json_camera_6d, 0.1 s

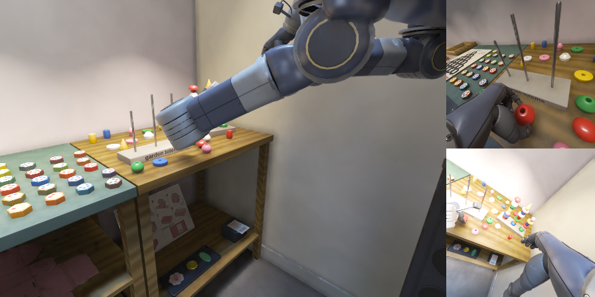R 178 -288 845, -1 95 32, -58 -27 77, 96, tips 15 -12 123, 21 106 124, 4 106 125, -13 107 122, -28 104 102. L -147 -26 894, -5 75 66, 99 -2 10, 29, tips 15 -15 124, 15 -74 125, 6 -44 66, -10 -41 58, -21 -40 53. Base. Camera 1172, 1 -95 -32
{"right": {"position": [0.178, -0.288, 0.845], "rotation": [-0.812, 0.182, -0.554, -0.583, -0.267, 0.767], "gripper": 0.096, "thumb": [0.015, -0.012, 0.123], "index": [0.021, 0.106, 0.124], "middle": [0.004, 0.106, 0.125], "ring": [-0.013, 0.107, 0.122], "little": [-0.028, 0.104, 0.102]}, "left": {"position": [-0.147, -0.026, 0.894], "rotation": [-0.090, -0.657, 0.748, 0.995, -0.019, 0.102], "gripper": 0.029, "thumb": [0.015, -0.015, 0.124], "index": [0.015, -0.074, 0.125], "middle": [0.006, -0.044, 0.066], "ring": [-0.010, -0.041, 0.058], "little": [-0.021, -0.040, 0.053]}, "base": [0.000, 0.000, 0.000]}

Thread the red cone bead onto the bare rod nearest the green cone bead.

{"right": {"position": [0.178, -0.288, 0.845], "rotation": [-0.812, 0.181, -0.554, -0.583, -0.269, 0.767], "gripper": 0.096, "thumb": [0.015, -0.012, 0.123], "index": [0.021, 0.106, 0.124], "middle": [0.004, 0.106, 0.125], "ring": [-0.013, 0.107, 0.122], "little": [-0.028, 0.104, 0.102]}, "left": {"position": [-0.155, -0.074, 0.881], "rotation": [-0.090, -0.657, 0.749, 0.995, -0.019, 0.103], "gripper": 0.014, "thumb": [0.016, -0.034, 0.121], "index": [0.017, -0.056, 0.121], "middle": [0.006, -0.044, 0.064], "ring": [-0.010, -0.041, 0.058], "little": [-0.021, -0.041, 0.052]}, "base": [0.000, 0.000, 0.000]}
